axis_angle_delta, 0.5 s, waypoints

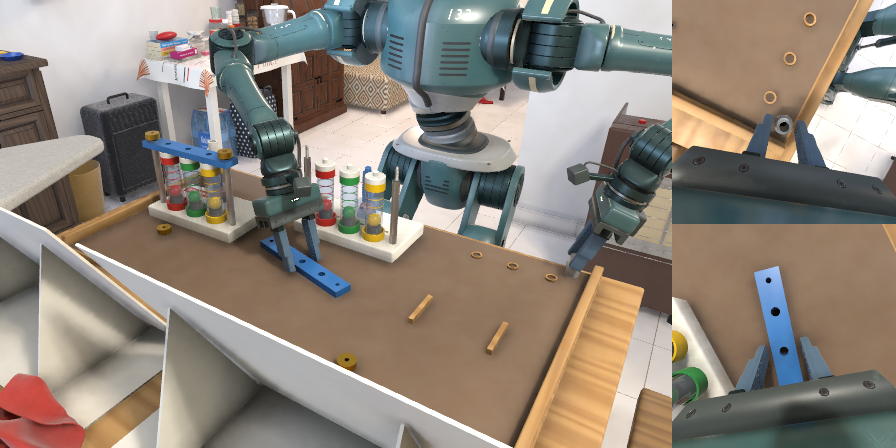R 532 -17 29, 10 33 -94, 96 -26 1, 45. L 296 380 48, 9 -33 -94, -97 -26 -1, 32. Base. Camera 1152 466 526, -73 -49 -48, -55 83 0

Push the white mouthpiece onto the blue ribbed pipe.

right position: 0.0 0.0 0.0; rotation: 0.71 0.70 -0.02 0.5; gripper: 0.1
left position: 0.0 0.0 0.0; gripper: 0.0
base: 0.0 0.0 0.0
